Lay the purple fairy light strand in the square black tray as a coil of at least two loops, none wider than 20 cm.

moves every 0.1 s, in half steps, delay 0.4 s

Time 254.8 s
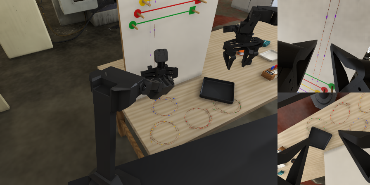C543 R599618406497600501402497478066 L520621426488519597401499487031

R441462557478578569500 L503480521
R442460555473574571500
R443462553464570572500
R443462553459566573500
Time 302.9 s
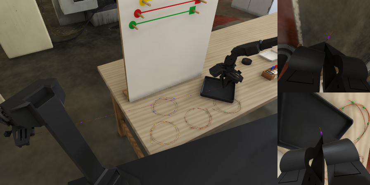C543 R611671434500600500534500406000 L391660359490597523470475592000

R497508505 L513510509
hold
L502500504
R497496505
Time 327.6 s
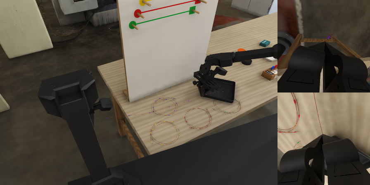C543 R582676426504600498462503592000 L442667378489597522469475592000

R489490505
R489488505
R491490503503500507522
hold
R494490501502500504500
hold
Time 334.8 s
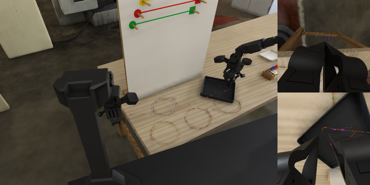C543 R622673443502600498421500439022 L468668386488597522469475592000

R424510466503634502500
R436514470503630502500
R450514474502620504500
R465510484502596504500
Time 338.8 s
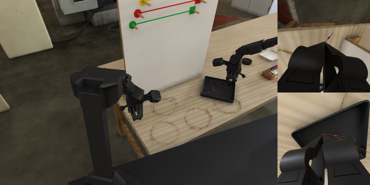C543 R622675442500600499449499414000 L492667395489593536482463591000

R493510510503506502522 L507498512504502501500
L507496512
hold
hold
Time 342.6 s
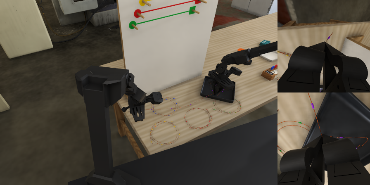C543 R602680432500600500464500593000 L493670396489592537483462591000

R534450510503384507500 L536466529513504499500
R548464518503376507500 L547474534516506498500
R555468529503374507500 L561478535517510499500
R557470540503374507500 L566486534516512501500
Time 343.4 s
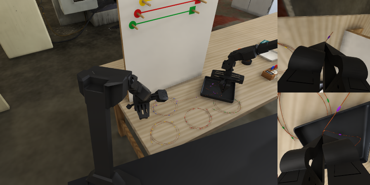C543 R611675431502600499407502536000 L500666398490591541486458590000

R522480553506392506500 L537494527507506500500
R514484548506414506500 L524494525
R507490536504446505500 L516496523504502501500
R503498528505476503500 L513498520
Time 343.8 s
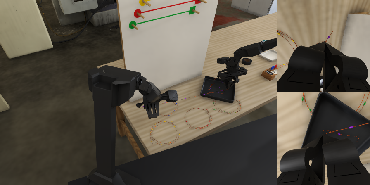C543 R619675437502600498408501462000 L511666401492588547492453588000

R503508521503504502500 L514500519503502499500
R502516518503518502500 L515502517
R501518517503522502500 L516502515501502498500
R498516513503520502500 L514500514
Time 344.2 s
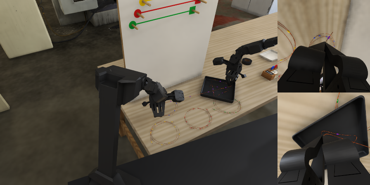C543 R622674442501600499443499418000 L517667404494587549495451587000

R496514509 L512498510
R494510508503506502522
R496506507
L508492510
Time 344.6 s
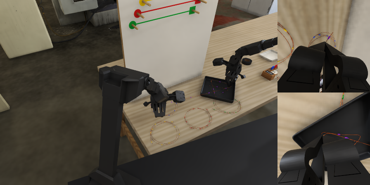C543 R623677443501600499439500421000 L519669405494587548496452587000

hold
R497488505502504501500
R494454506502516501500
R488418507502534501500
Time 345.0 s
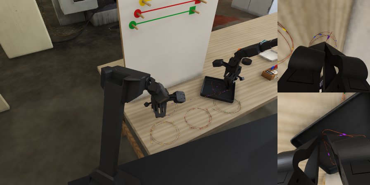C543 R623680444500600500435500424022 L519670405494588548497452588000

R482404510502560504500
R472406510507584507500
R461432498507606507500
R447454486507620504500
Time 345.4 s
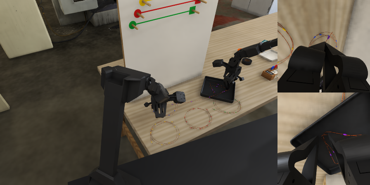C543 R623680444501600499433500426022 L519671405494588547497452588000

R428466474507626504500
R417476467507628504500
R418494460505628503500
R425506458503628502500
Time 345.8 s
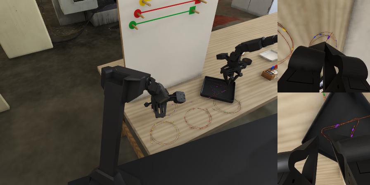C543 R622672444502600498407501462022 L519671405494588548497452588000

R438512464502624504500
R449512471502614504500
R462512482502590504500
R471508493502566504500
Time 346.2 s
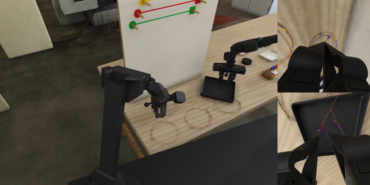C543 R611669438501600500407501537022 L519671405494588548497452588000

R479502498502538504500
hold
hold
hold
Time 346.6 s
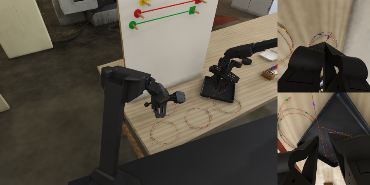C543 R604673432501600499452501588022 L519671405494588548497452588000

hold
hold
hold
hold
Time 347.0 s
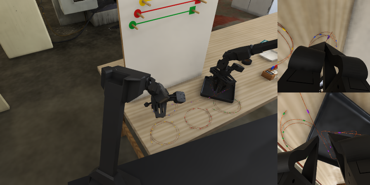C543 R603675432501600499467501594022 L519671405494588548497452588000

hold
hold
hold
hold
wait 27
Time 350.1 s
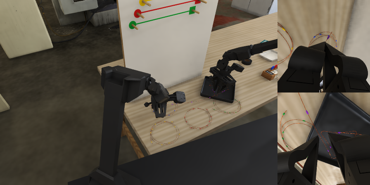C543 R603675432501600499467501594022 L519671405494588548497452588000

hold
hold
hold
hold
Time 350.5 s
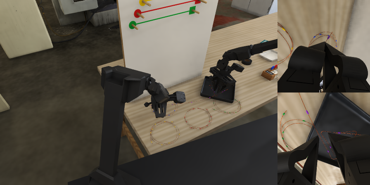C543 R603675432501600499467501594022 L519671405494588548497452588000

hold
hold
hold
hold
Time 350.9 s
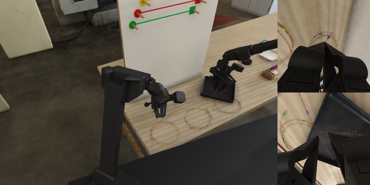C543 R603675432501600499467501594022 L519671405494588548497452588000

hold
hold
hold
hold
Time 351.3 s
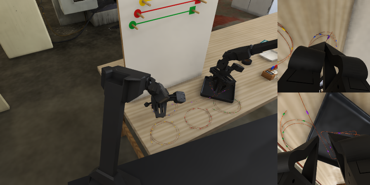C543 R603675432501600499467501594022 L519671405494588548497452588000

hold
hold
hold
hold
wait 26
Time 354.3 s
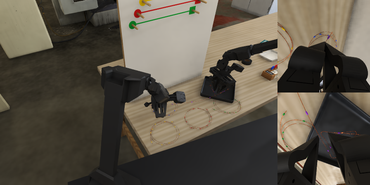C543 R603675432501600499467501594022 L520671405494588548497452588000

hold
hold
hold
hold
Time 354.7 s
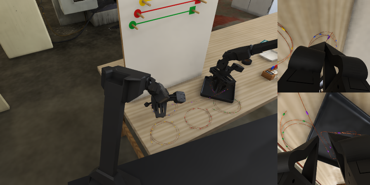C543 R603675432501600499467501594022 L520671405494588548497452588000

hold
hold
hold
L506488506501500498500
hold
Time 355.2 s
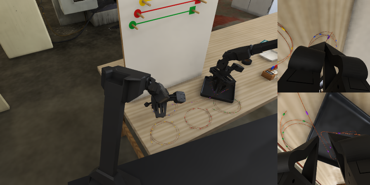C543 R603675432501600499467501594022 L520671405494588548497452588000

hold
hold
L507486512
hold
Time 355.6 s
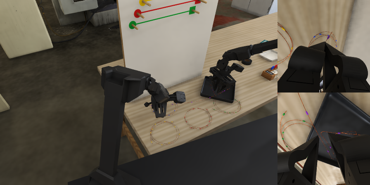C543 R603675432501600499467501594022 L520671405494588548497452588000

hold
hold
hold
hold
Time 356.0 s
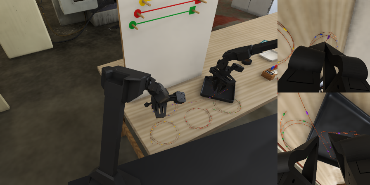C543 R603675432501600499467501594022 L520671405494588547497453588000

hold
hold
hold
hold
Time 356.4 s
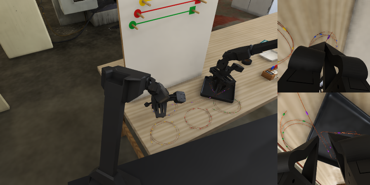C543 R603675432501600499467501594022 L520671405494588547497453588000

hold
hold
hold
hold
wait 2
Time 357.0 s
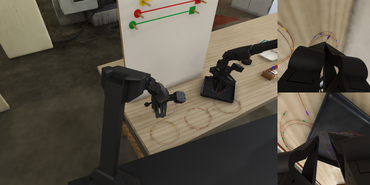C543 R603675432501600499467501594022 L520671405494588547497453588000

hold
hold
hold
hold
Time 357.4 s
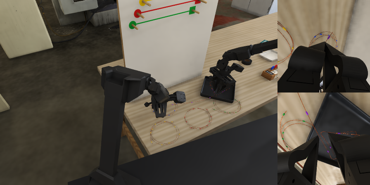C543 R603675432501600499467501594022 L520671405494588547497453588000

hold
hold
hold
hold
hold
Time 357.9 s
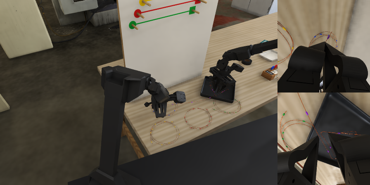C543 R603675432501600499467501594022 L520671405494588547497453588000

hold
hold
hold
hold
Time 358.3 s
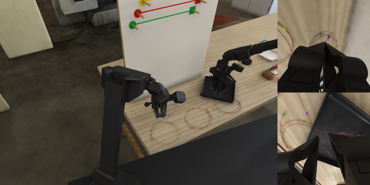C543 R603675432501600499467501594022 L520671405494588547497453588000

hold
hold
hold
hold
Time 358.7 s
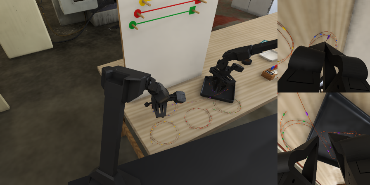C543 R603675432501600499467501594022 L520671405494588547497453588000

hold
hold
hold
hold
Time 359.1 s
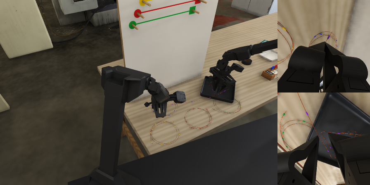C543 R603675432501600499467501594022 L520671405494588547497453588000

hold
hold
hold
hold
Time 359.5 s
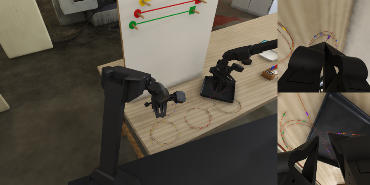C543 R603675432501600499467501594022 L520671405494588547497453588000

hold
hold
hold
hold
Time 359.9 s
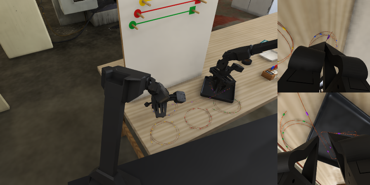C543 R603675432501600499467501594022 L520671405494588547497453588000

hold
hold
hold
hold
hold
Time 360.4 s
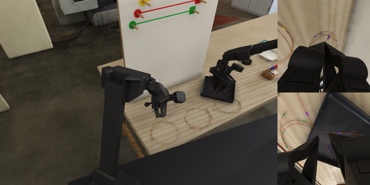C543 R603675432501600499467501594022 L520671405494588547497453588000

hold
hold
hold
hold
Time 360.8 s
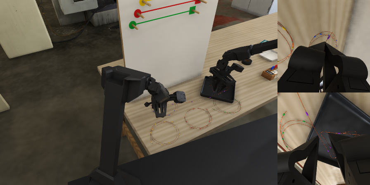C543 R603675432501600499467501594022 L520671405494588547497453588000

hold
hold
hold
hold
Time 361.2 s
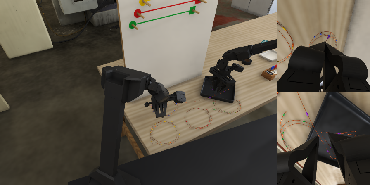C543 R603675432501600499467501594022 L520671405494588547497453588000

hold
hold
hold
hold
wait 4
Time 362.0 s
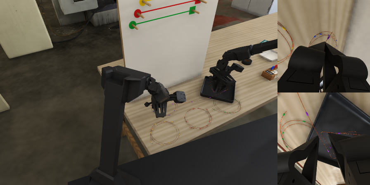C543 R603675432501600499467501594022 L520671405494588547497453588000

hold
hold
hold
hold
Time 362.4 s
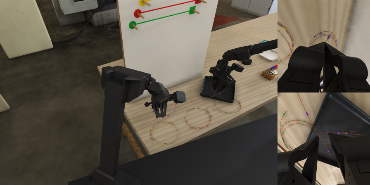C543 R603675432501600499467501594022 L520671405494588547497453588000

hold
hold
hold
R494498498502492504500
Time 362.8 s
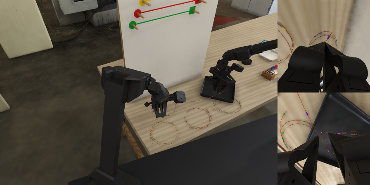C543 R603675432501600499467501594022 L520671405494588547497453588000

R495510497502484504500
R498520496
R498526496502490501491
R497518498
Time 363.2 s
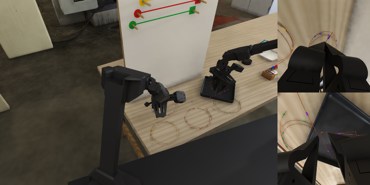C543 R603675432501600499467501594022 L520671405494588547497453588000

R496508499
hold
R494496501501498503487
hold
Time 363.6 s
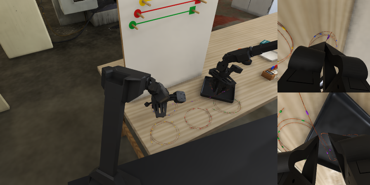C543 R603678432500600500461500592015 L520671405494588547497453588000

R496490499501498503500 L504486508506500499500
R500466500501492503500 L508476510507500500500
R504442501502480501500 L509464511510502499500
R513434502502446504500 L516462513
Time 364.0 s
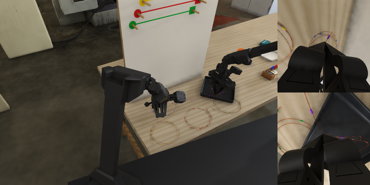C543 R603680431501600500460500592000 L520671405494588547497453588000

R519434508503412507500 L523462515511504498500
R533452512503388507500 L536464521511504498500
R546466518503378507500 L551466529512508496500
R552470530503376507500 L564472533512510496500
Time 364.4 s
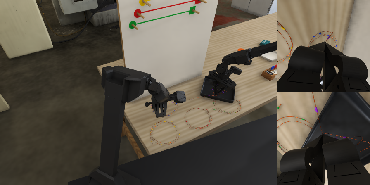C543 R604679431502600499456502590000 L520670405493588548497452588000

R554472538503374507500 L571484535511510498500
R550474547503376507500 L573490534510510499500
R542474552503376507500 L573490531510510499500
R534474554504376508500 L567490530508510498500
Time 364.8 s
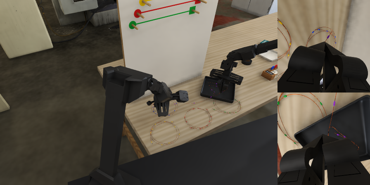C543 R609675431502600498414503550000 L523668407494586550499450586000

R524474551504378508500 L557488526508508498500
R514476545504392508500 L545488523507506497500
R505480539504412505500 L536490519507506497500
R496486531506446506500 L531492518
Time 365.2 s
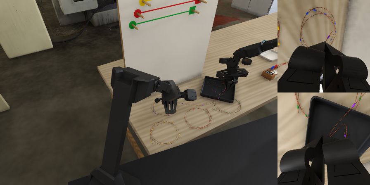C543 R618675436502600498403502477000 L534668410497584554503446584000

R493496522504476505500 L529494517
R493508514502502504500 L529496517504504498500
R494514513502516504500 L526496515
R491516513502522504500 L520496513
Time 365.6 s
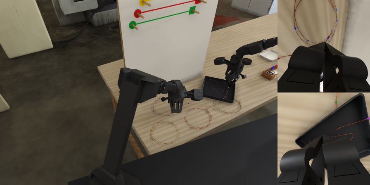C543 R623675442502600498437500422000 L541669413500583555506445583000

R492514512505520503500 L514496512
R493514510 L509496511
R492512509503506502522 L508494510502500497500
R494508506
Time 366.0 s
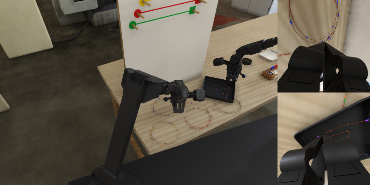C543 R623676443501600499443500418000 L544670414501583556508444583000

hold
hold
R491486506502504504500
R487452508502516504500 L507486512504500498500
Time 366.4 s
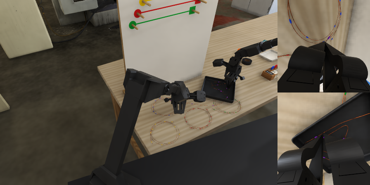C543 R623680444500600500436500423018 L545672414501583555508445583000

R482416510502534504500
R478402512504562505500
R470404509508586506500
R458432499508608506500
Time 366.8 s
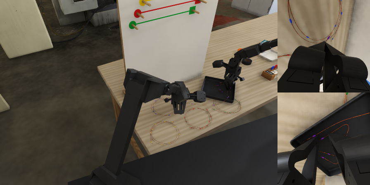C543 R623681444501600499436500423022 L545672414501584555509445583000

R444454487507620504500
R427466476507626504500
R420478469507630504500
R419496463504630505500
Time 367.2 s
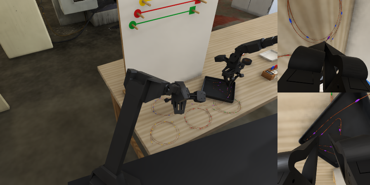C543 R622673444502600498415501447022 L545672414501583555509445583000

R424510462502630504500
R436512467502624504500
R447512472502614504500
R460508481502592504500
